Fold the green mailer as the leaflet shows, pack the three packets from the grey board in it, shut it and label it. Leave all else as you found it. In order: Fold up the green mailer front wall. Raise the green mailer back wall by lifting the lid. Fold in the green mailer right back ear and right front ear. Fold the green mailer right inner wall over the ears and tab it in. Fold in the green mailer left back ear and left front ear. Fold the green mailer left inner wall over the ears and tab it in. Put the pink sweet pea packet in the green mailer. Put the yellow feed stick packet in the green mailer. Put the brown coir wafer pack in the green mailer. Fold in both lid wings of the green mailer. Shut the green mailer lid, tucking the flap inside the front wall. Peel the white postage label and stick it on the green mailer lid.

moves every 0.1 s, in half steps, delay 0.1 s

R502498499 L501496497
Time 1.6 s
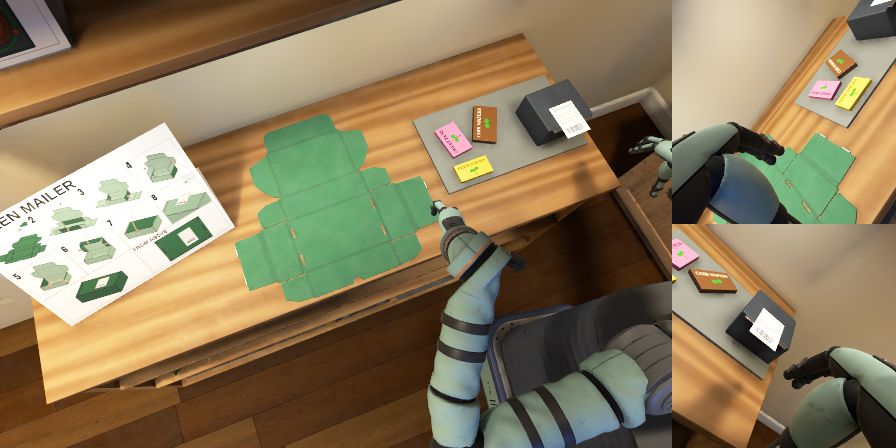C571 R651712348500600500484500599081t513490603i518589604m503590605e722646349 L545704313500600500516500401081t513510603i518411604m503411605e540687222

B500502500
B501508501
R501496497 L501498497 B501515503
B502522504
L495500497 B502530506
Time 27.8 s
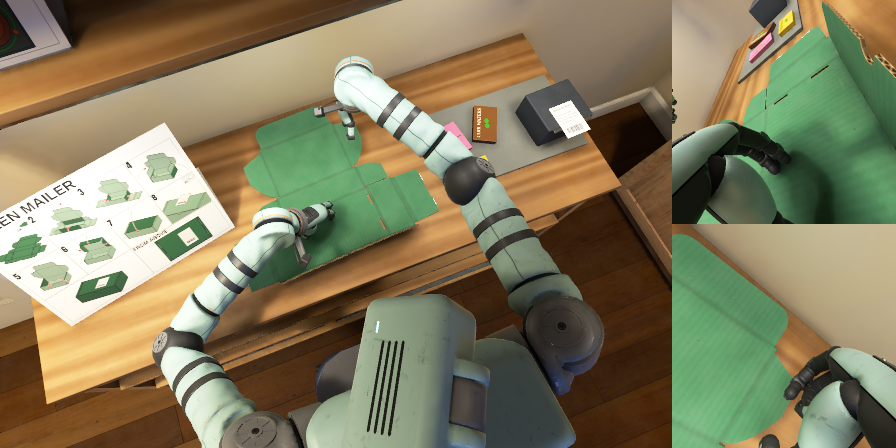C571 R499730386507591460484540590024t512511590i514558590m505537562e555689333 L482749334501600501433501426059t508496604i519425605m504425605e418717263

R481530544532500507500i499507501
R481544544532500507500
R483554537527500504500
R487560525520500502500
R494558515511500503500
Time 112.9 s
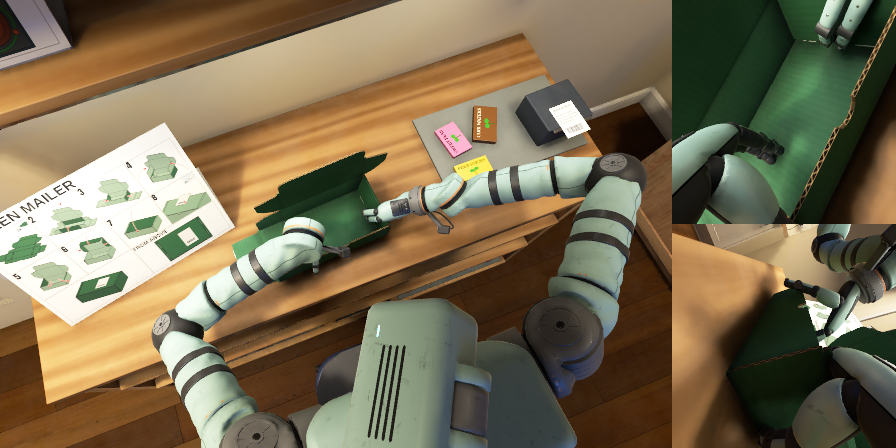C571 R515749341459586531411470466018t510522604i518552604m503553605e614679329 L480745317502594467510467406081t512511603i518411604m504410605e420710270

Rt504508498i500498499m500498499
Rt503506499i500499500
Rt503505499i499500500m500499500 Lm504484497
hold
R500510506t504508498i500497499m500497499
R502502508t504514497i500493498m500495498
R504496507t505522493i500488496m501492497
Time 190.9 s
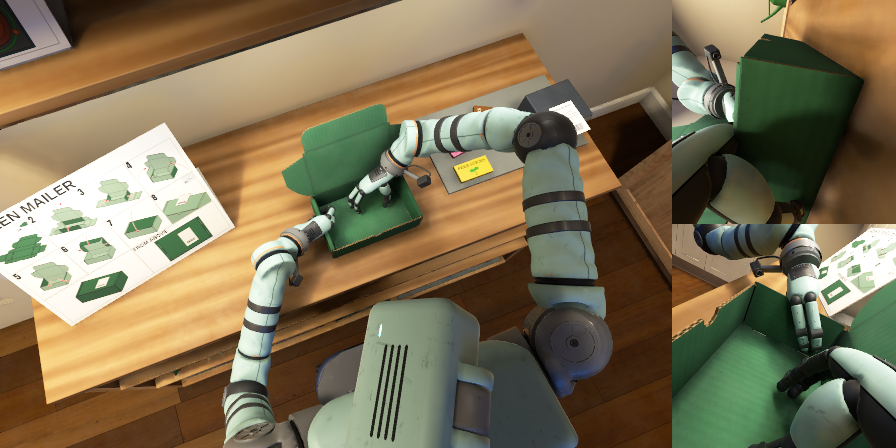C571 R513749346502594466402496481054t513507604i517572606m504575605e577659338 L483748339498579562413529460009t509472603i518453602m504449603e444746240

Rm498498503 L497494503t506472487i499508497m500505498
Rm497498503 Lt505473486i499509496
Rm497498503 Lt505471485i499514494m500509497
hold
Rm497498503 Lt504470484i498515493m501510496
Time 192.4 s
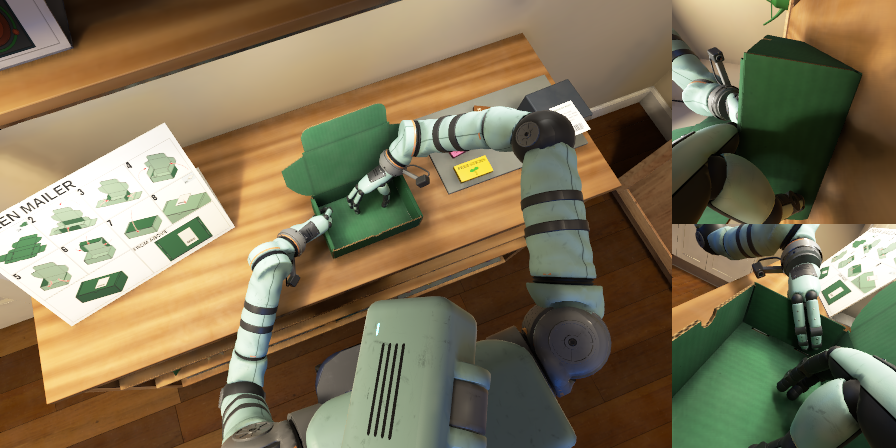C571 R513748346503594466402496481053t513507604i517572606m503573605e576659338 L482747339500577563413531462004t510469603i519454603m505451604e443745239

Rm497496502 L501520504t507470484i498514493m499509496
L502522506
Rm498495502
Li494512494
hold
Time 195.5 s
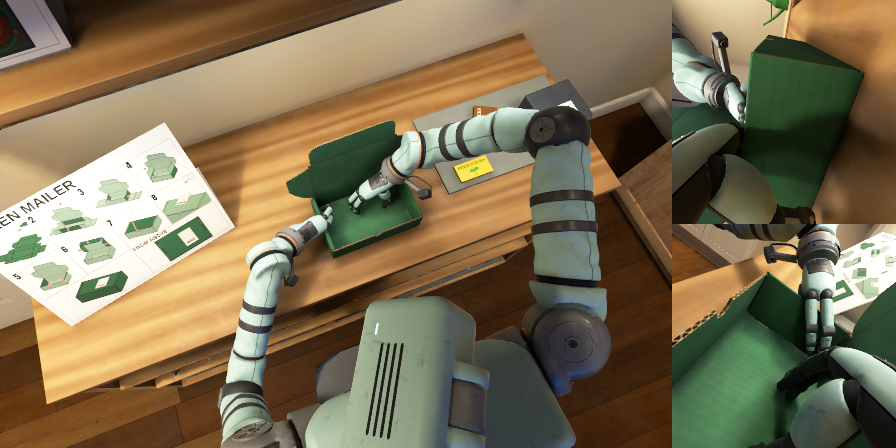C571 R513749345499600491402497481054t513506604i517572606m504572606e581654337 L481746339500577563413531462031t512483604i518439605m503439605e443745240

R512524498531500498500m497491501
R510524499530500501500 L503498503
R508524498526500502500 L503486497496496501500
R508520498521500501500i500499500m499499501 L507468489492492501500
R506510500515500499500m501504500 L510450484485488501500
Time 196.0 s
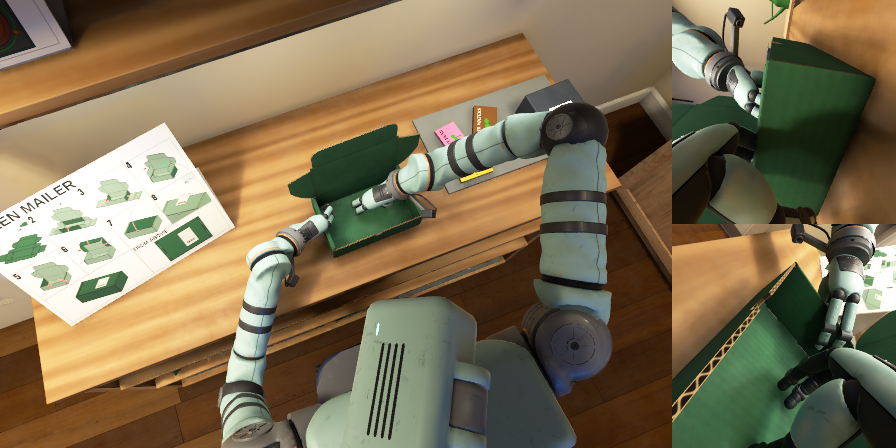C571 R514749345495598518402499480048t512508604i517574605m501564607e585651336 L482742337498579561414530459032t513483604i518439605m503439605e443745241

R505494503508502498500i501497500m502507499 L511438482480482502500e512492538
R508472499506506498500t500492500i501502500m502512498 L505436477475472495500e521492544
R513446494504510499500t500488500i500510500m501515499 L500438473471464488500e517486545
R523418486502518499500t501484499i500515499m501518499 L496442470468460485500e492472553
R532404483500526500500t501487499i500512499m500514500 L495446470469460483500e488466554
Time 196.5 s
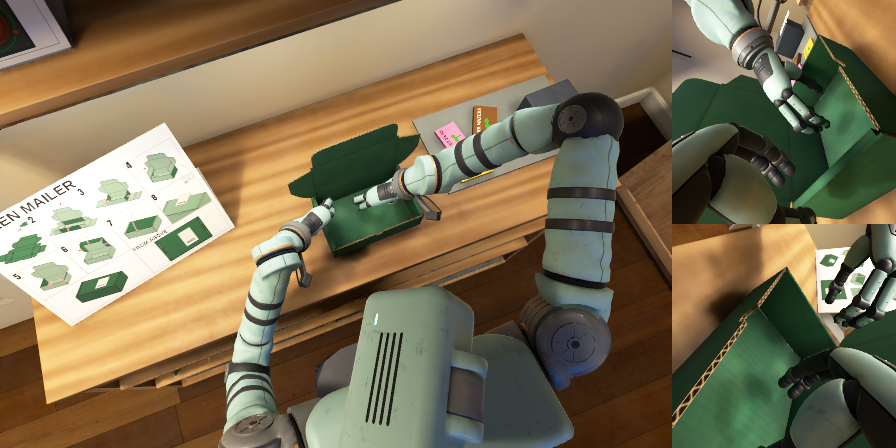C571 R517738345497597523401500489073t512497604i518582605m503581606e587638331 L483726331490592538431521431032t513483604i518439605m503439605e445741253

R534428489494526500500i500507499 L493458477475468487500
R530458496490524501500 L493470485480476492500
R530472501490524501500 L492478490484478490500
R529472499490522501500e527482479 L492478488485480492500
R531472498488524502500e543494482 L483480480487484494500
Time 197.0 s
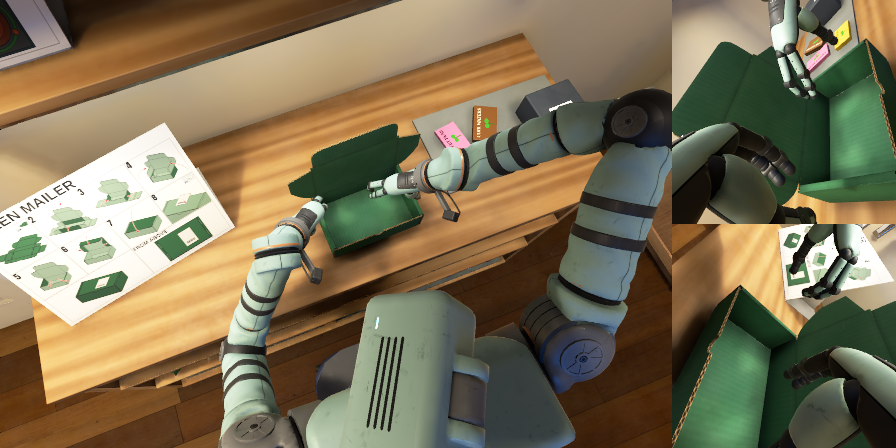C571 R526725344500599516401498513081t513489603i518589604m503590606e595626321 L480718326493598518453513413032t513483604i518439605m503439605e444735263

R537474496486526502500e553506483 L470484474490486495500
R539476496484526503500e555508480 L463488470490486495500
R537480496484526501500e550510480 L452492469492486494500e438482484
R531482498485524501500e543508482 L426496459494488496500e419482457
R525484498490518501500e531506486 L402500446495490497500e421492431
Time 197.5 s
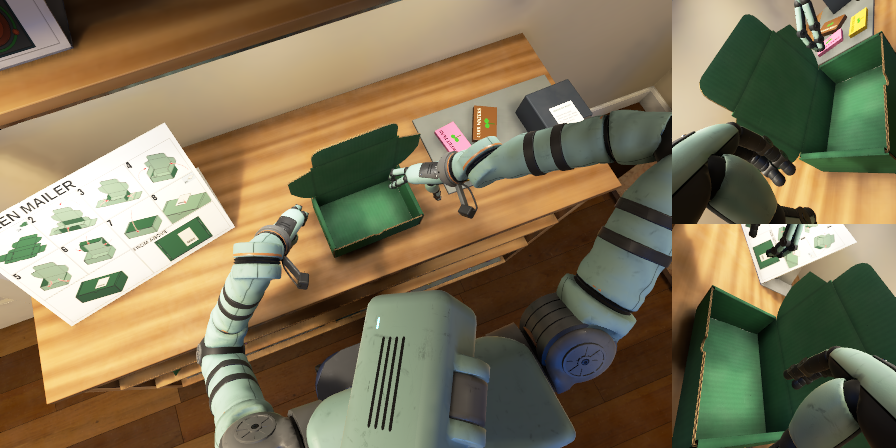C571 R536719343500600501407499537081t513489603i518589604m503590606e611628315 L468715317496599510465508407032t513483604i518439605m503439605e429730258

R511490496496510499500e515504493 L394502440495488497500e436498420
Re501502502 L392502438496488499500e449500414
R499500498500500500500 L392502440496488499500e459500412
L393502442495488497500e470500415
L392504440494488500500e478500419
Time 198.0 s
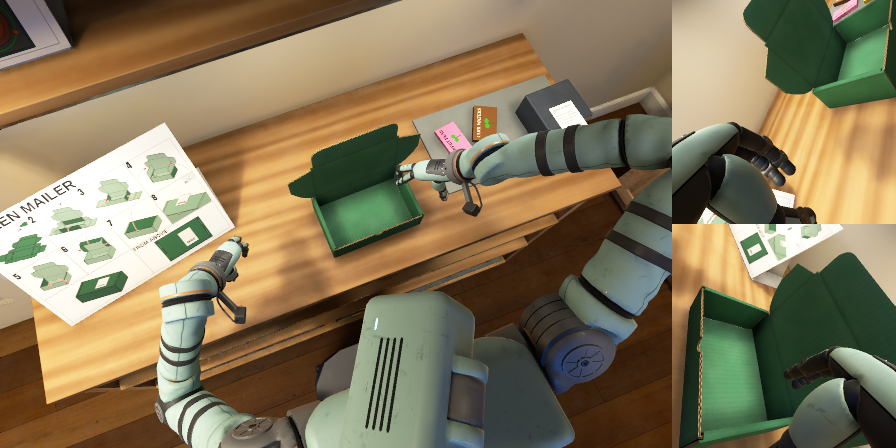C571 R538718343500600499409500541081t513489603i518589604m503590606e614629314 L438716300498600506476505403032t513483604i518439605m503439605e416731234

R501498497 L394504440494488500500e484498425
L394502440496488499500e490496432
L392502440496488499500e493494439
L395504442496488499500e494492449
L405504447496490499500e493492460
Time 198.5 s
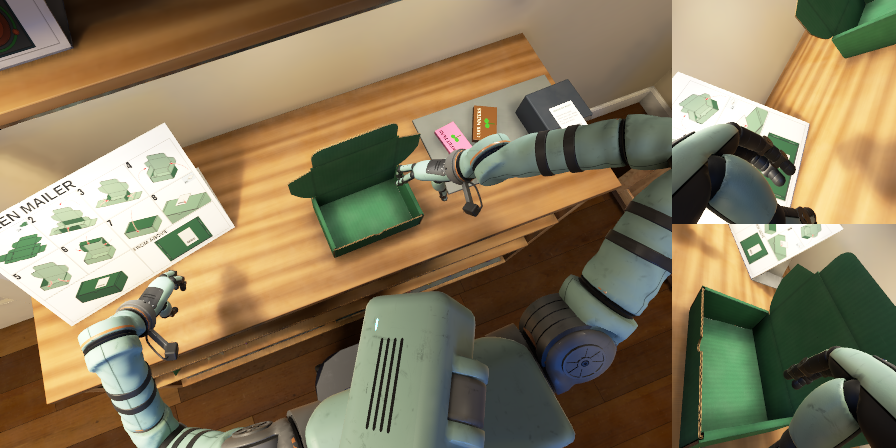C571 R538718343500600499409500540081t513489603i518589604m503590606e614628314 L409717284500600502487502401032t513483604i518439605m503439605e413729215

L431502462496492499500e494492477
L458500476e496494489
L481500487
hold
L501498497
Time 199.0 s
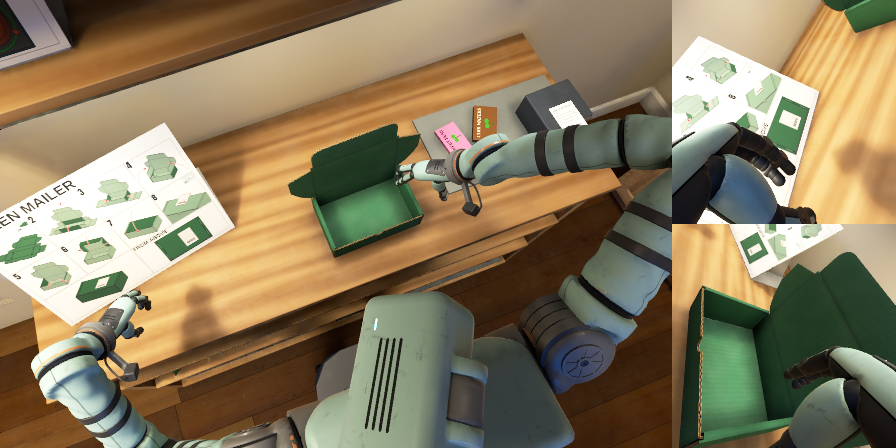C571 R538718343500600499409500540081t513489603i518589604m503590606e614628314 L398718277500600500490500400032t513483604i518439605m503439605e412728211

hold
hold
hold
R503496497
R504496494 L503496497
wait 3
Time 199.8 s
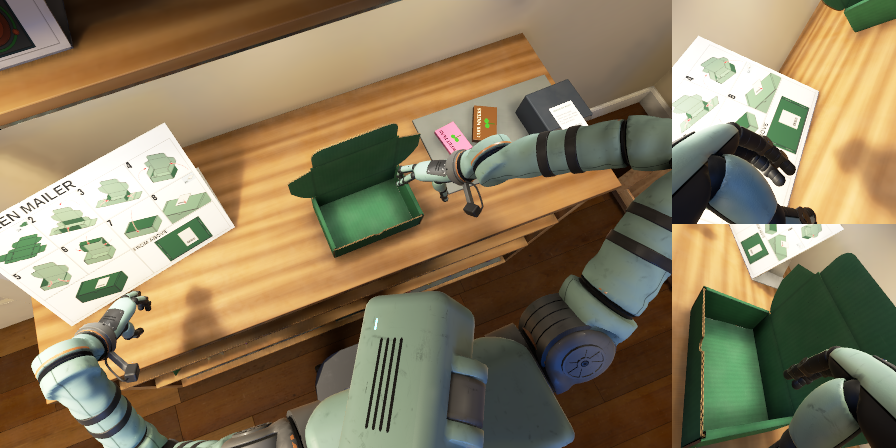C571 R538717343500600499409500540081t513489603i518589604m503590606e614629314 L399717277500600500490500400032t513483604i518439605m503439605e412728211

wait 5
Ri500501500
Rt500496498i500506497m500503498
Rt499489494i500513492m500510494
Rt499484491i500518488m500514491
Rt498484489i500518487m500515490
Rt500489491m500512491
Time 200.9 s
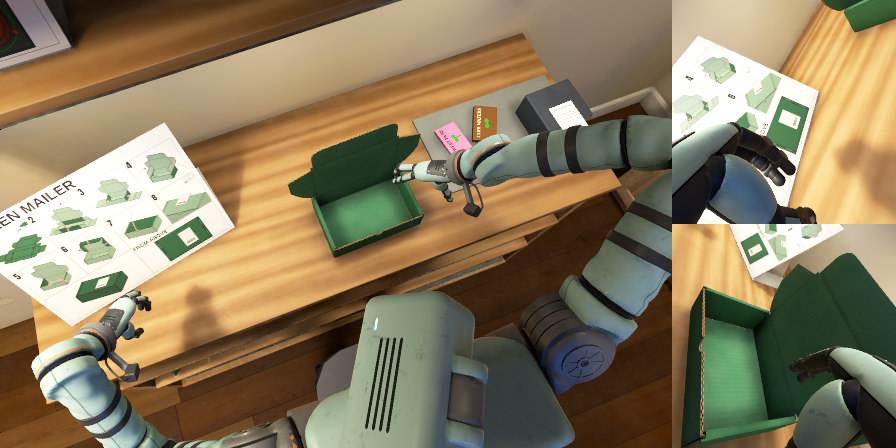C571 R538717343500600499409500540081t512475595i518605595m503602597e614629314 L399717277500600500490500400032t513483604i518439605m503439605e412728211

Rm500508493
Rt501498497
hold
R505498503500502500500t500504503i500494504m500495504
R511498513500506500500t500509508i500488509m500489509e511514503
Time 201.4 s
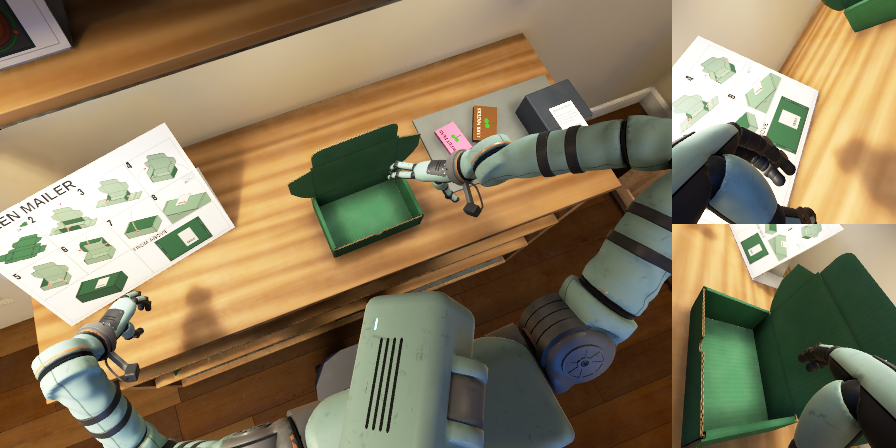C571 R539718343500600499409500541081t513470590i518609591m503610591e614629314 L399718277500600500490500400032t513483604i518439605m503439605e412728211

R521500531500514500500t500511509i500487509m500489509e526528502
R539504557500524500500t500509506i500489507m500489507e534540502
R550506576500530500500t500506503i500494503m500495503e538546500
R558506588502536499500t500504502i500497502m500496503e532548502
R562506593502538499500t500500501i500500501m500499500e525546505
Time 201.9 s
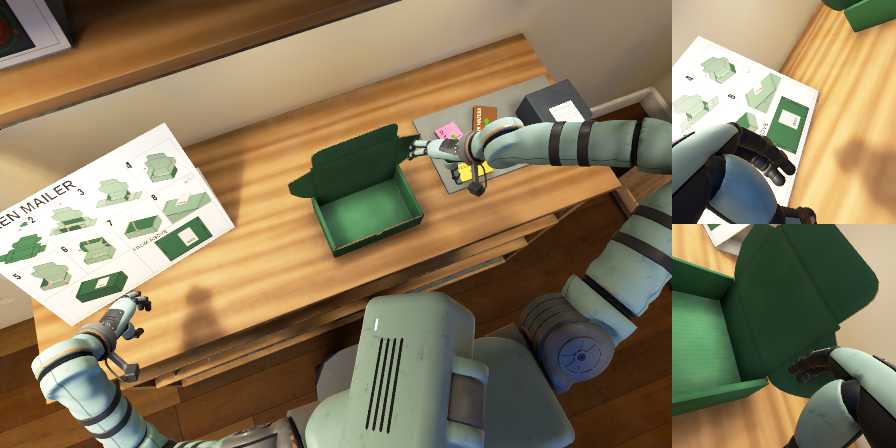C571 R549719360500600499421501561081t513482599i518595600m503596601e623640314 L399718277500600500490500400032t513483604i518439605m503439605e412728211

R560504594502540499500t500504501i500492503m500495501e514542510
R559506592502540499500t500497498i500499500m500499500
R556506587502536499500t500501500
R547502573502530499500
R533500550502522499500t501502501m500501500
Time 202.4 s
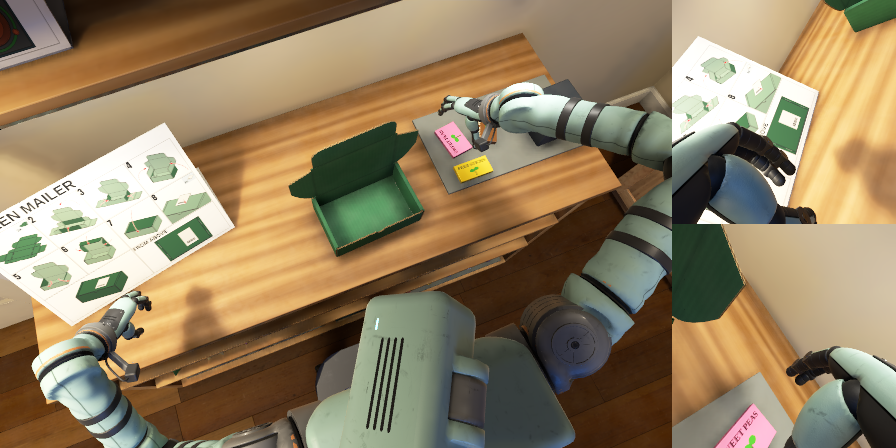C571 R564721385500600499447501585081t513483600i518594601m503594602e623646317 L399717277500600500490500400032t513483604i518439605m503439605e413728211

R518498528504512499500t500501500i500501500
R508498510
hold
hold
hold
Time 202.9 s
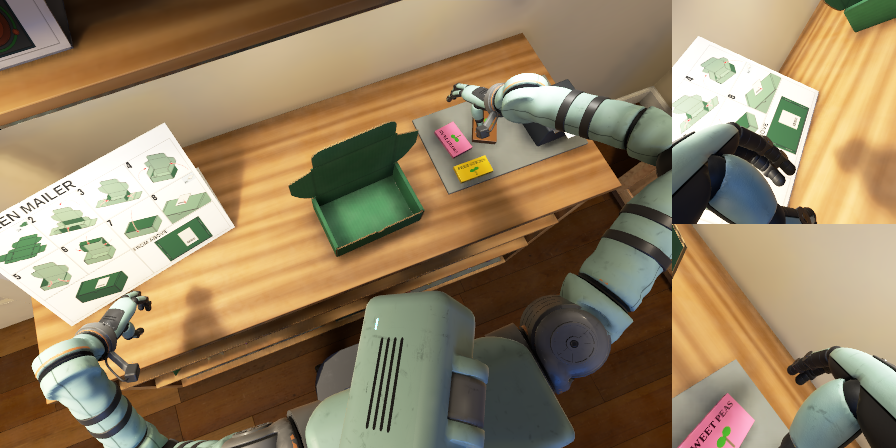C571 R566722389500600500451500587081t513484600i518595601m503595602e622647318 L399717277500600500490500400032t513483604i518439605m503439605e413728211

hold
hold
R499496498
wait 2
R499512498t500498499i500502499m500502499
R500528500
R498550501501502502500
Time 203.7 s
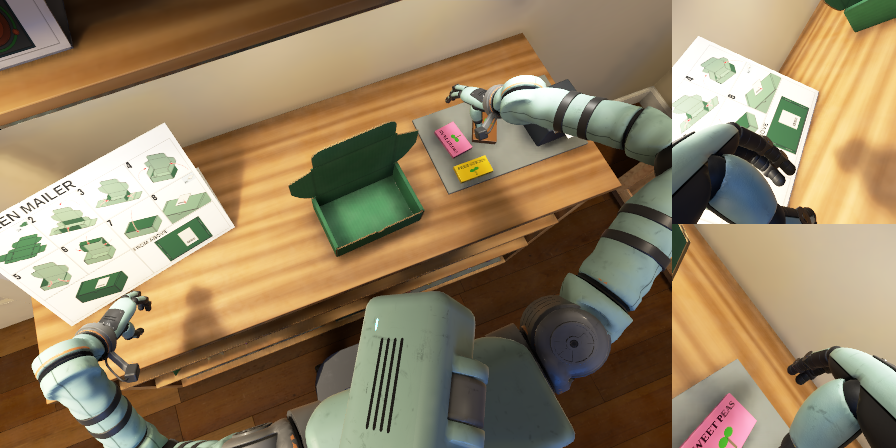C571 R566726389500600500451500587081t513483599i518596600m503597601e621648320 L399717277500600500490500400032t513483604i518439605m503439605e413728211

R498568501t500499500
R500568500e477526526
R501562497500500500500
R501550497
R501538497
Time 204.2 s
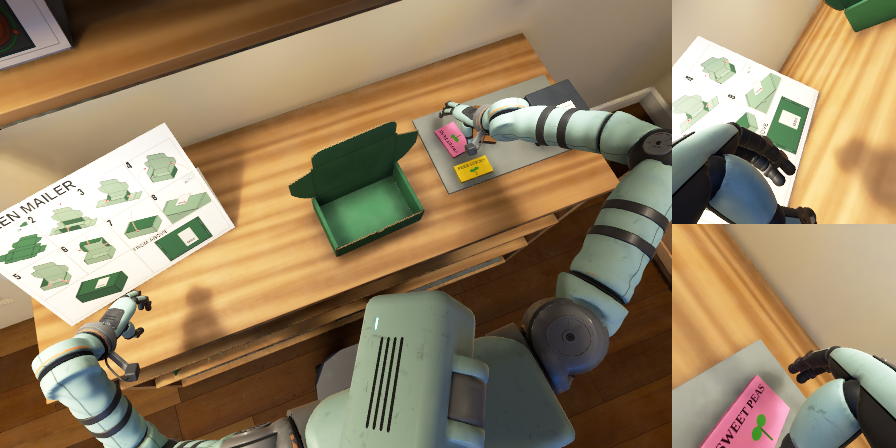C571 R566743389500600500452500588081t513482599i518597600m503597601e617655325 L399718277500600500490500400032t513483604i518439605m503439605e413728211

R501528497
R501520497
R501508497
hold
hold
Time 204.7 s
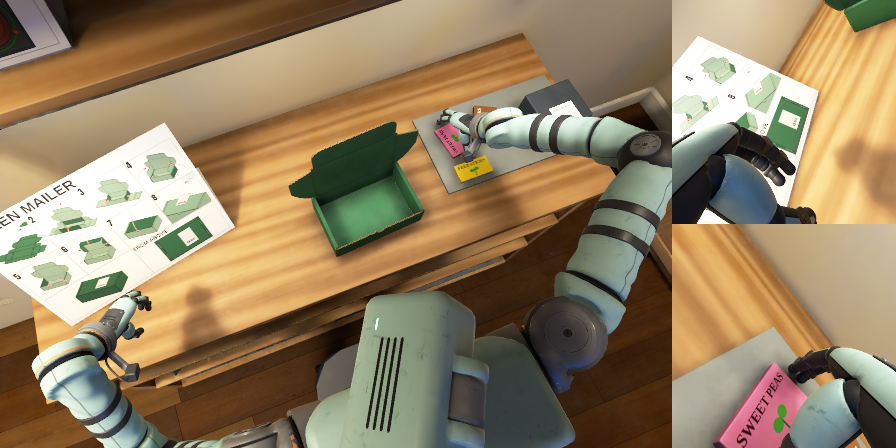C571 R566748389500600500452500588081t513482599i518597600m503597601e617658326 L399717277500600500490500400032t513483604i518439605m503439605e413728211

Rt500506503i500494503m500495503
Rt500511505i500488505m500489504
Rt500511505i500488505m500488504
Rt500510503i500490503m500489502
Rt500503501i500498501m500499501
Rt500509502i500496501m500499500
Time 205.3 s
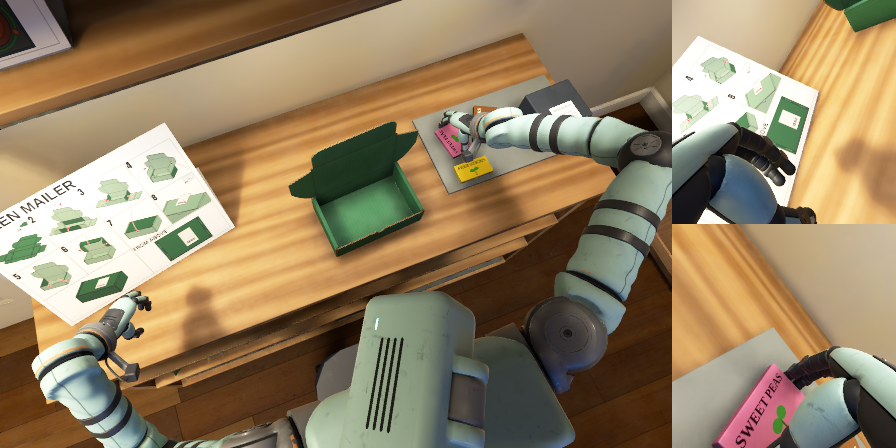C571 R566748389500600500452500588081t513491604i518586605m503586605e617658326 L399717277500600500490500400032t513483604i518439605m503439605e413728211

Rt500515503i499493502m500497500
hold
Rt500516503i499488502m500492500
hold
hold
Ri500490502
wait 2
R501482497
R502460499
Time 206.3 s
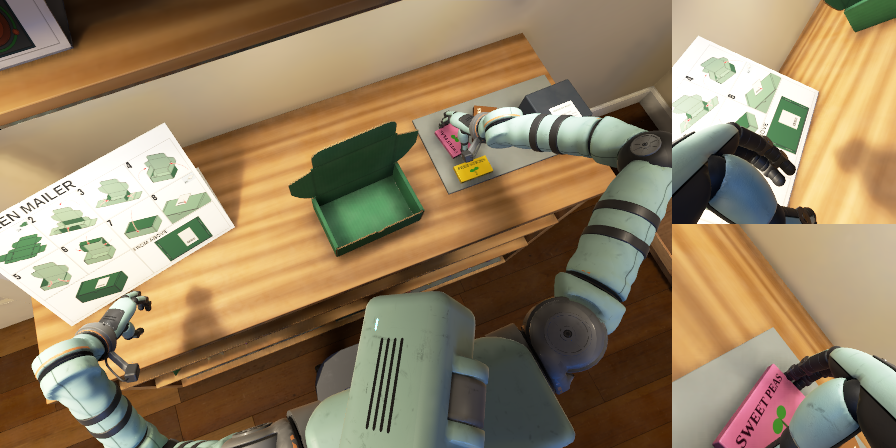C571 R566746389500600500452500588080t513492604i518585605m503585605e617657326 L399718277500600500490500400032t513483604i518439605m503439605e413728211

R502430499e513472483
R501406496500498500500
R498402488500492500500
R497410478500486500500
R493436460500472500500
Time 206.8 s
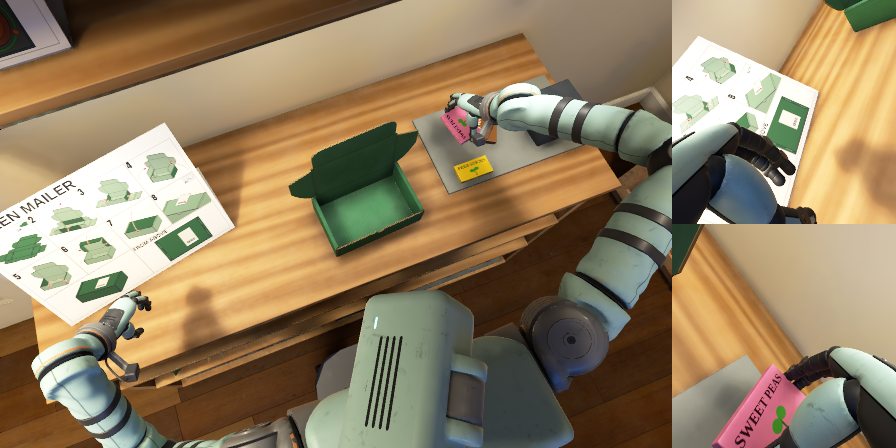C571 R565724387500600500447500585080t513492604i518585605m503585605e623648318 L399717277500600500490500400032t513483604i518439605m503439605e412728211

R490464442500458500500
R488484430498450501500
R485496423498444501500
R483500421498442501500
R476502419498442501500
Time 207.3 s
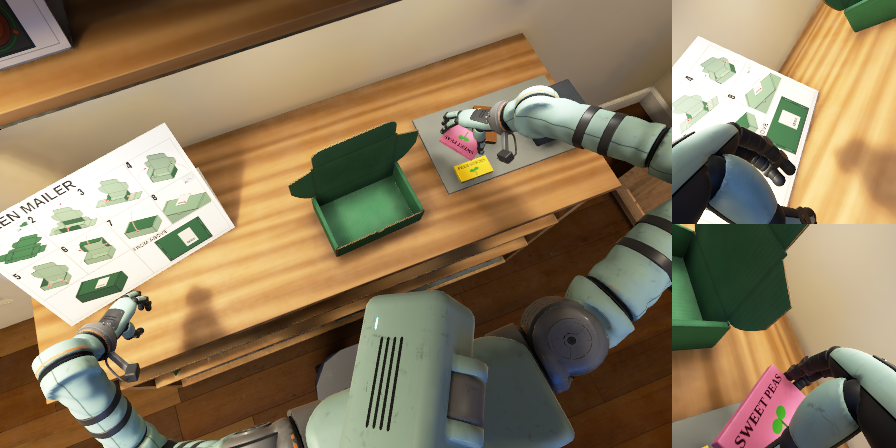C571 R562720369500600500414500551080t513492604i518585605m503585605e632650310 L399717277500600500490500400032t513483604i518439605m503439605e412728211

R455506420500442500500
R433508423500446500500e477500526
R410512437498456501500e455498548
R393516451498466501500e436500563
R387516457498474501500e422500565
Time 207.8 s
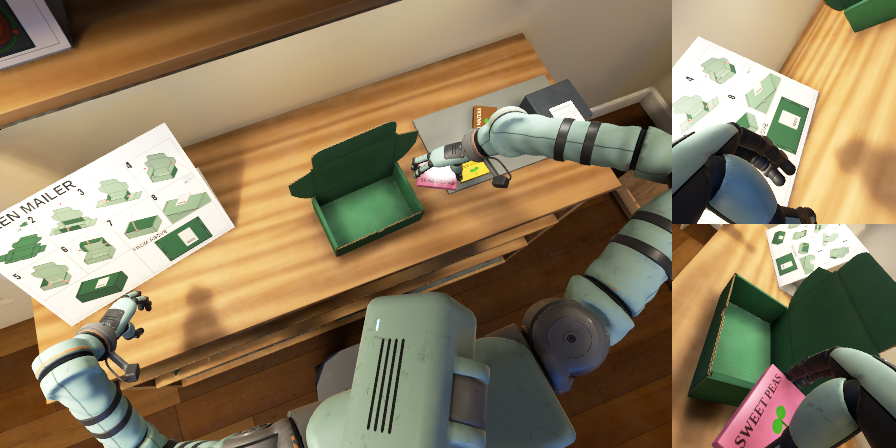C571 R542723350500600500400500507080t513492604i518585605m503585605e624650319 L399717277500600500490500400032t513483604i518439605m503439605e413728211

R386514461500478500500
R390514464500480500500
R397512466499482503500
R424510472501486502500
R452506482501492502500
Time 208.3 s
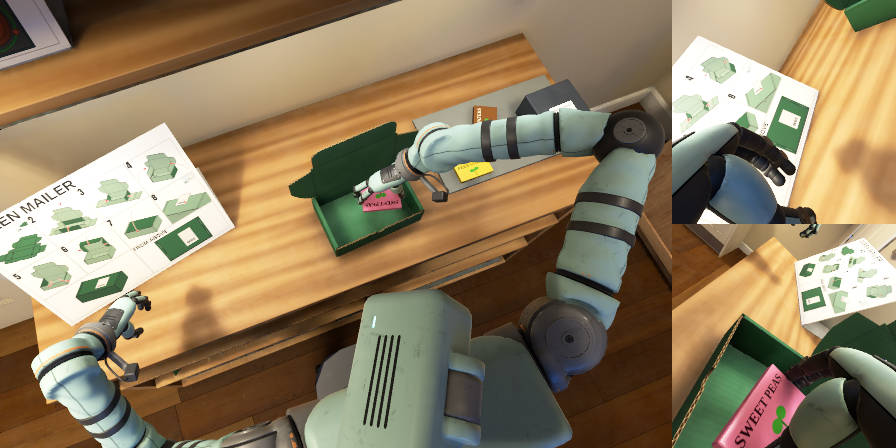C571 R513727341501600500401501489080t513492604i518585605m503585605e601651332 L398718277500600500490500400032t513483604i518439605m503439605e412728211

R479502492501496502500
hold
hold
hold
hold
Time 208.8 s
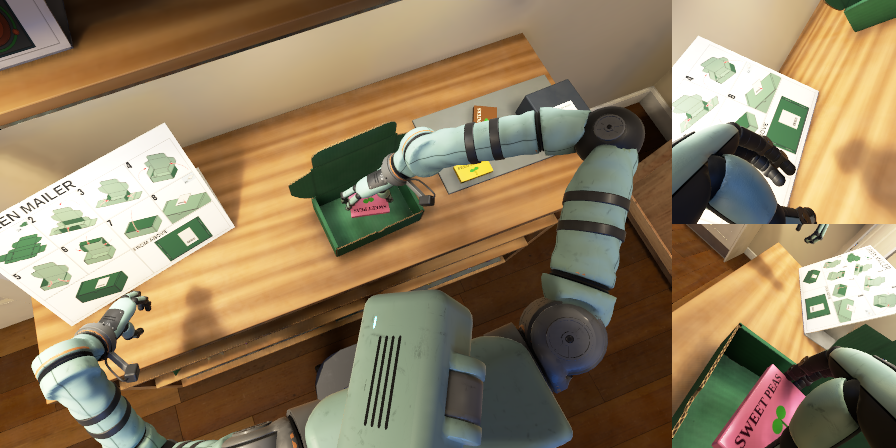C571 R510728340500600500401500487080t513492604i518585605m503585605e598652333 L398718277500600500490500400032t513483604i518439605m503439605e412728211

hold
R504496499
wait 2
R502498499
hold
R501508497500498500500
R503524497e494516506
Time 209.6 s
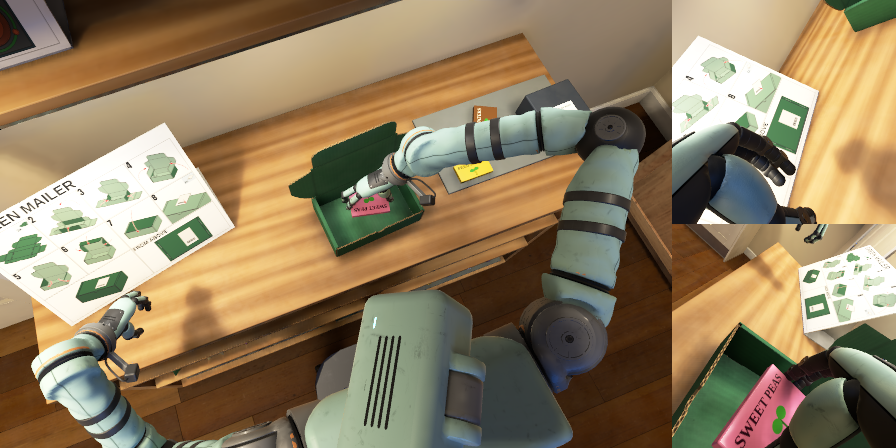C571 R511728340500600500401500487080t513492604i518585605m503585605e598653333 L398718277500600500490500400032t513483604i518439605m503439605e412728211

R504546499500496500500e489528510
R504566501e483544514
R504568499501496502500e487546513
R501558497e489540510
R502540499e487526506
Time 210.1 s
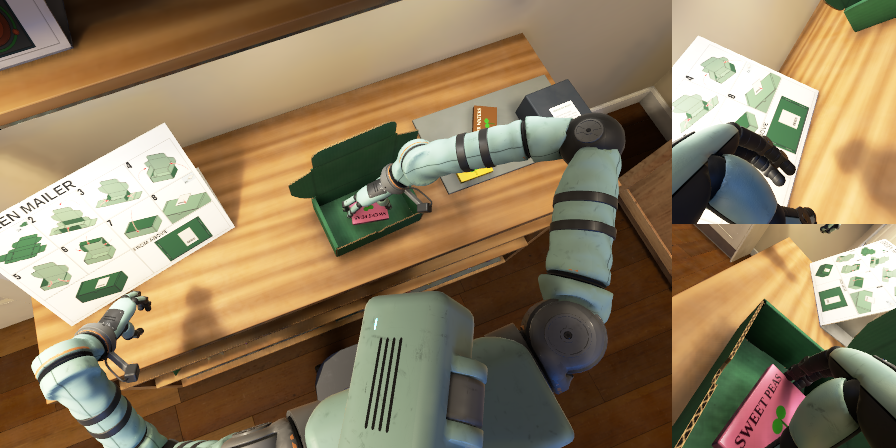C571 R511744340500600500401500483080t513492604i518585605m503585605e595662336 L398718277500600500490500400032t513483604i518439605m503439605e412728211

R501526497e489514504
R503514497t500508502i500496501m500497501e492510502
Rt499500500i500499500m500499500e501512502
Rt500499500i500501500m500501500
R502498499t501499500i500501500m500502500
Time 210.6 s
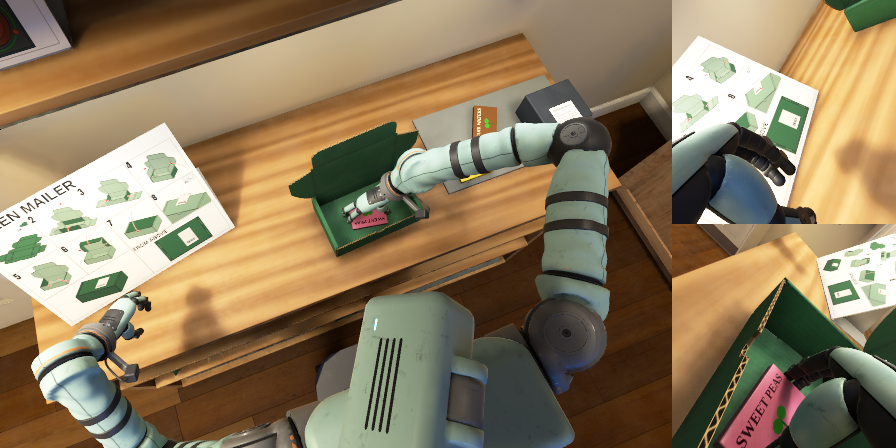C571 R511749340500600500401500483081t512490603i518586605m503586605e594665337 L398718277500600500490500400032t513483604i518439605m503439605e412728211

Rt501499500i500502500m500502500
Rt500499500i500502500m500503500
Rt500493496i500508496m500509497
Rt500492496i500507496
Rt500495497
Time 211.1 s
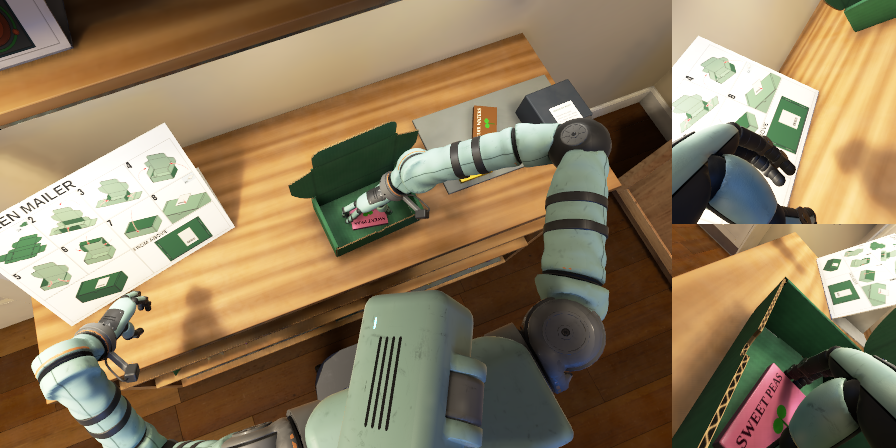C571 R511749340500600500401500483081t513485601i518590604m503592604e594665337 L398718277500600500490500400032t513483604i518439605m503439605e412728211

Ri500504497
Ri500503498
Ri500503498
Rt500500499i500503498
Ri500503498
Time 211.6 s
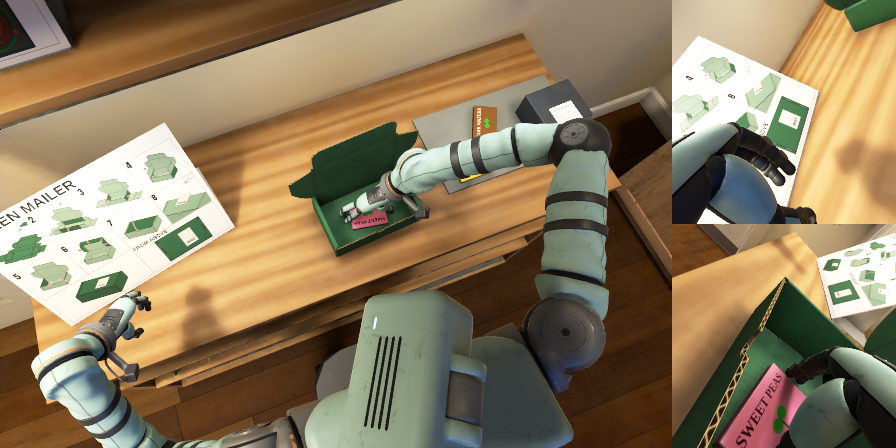C571 R511749340500600500401500483081t513483600i518592603m503596602e594665337 L398718277500600500490500400032t513483604i518439605m503439605e412728211

Ri500503498
Ri500503498
Ri500503498
Ri500504498
hold
R501488497
R501470497
R502442499
R504410499499500498500
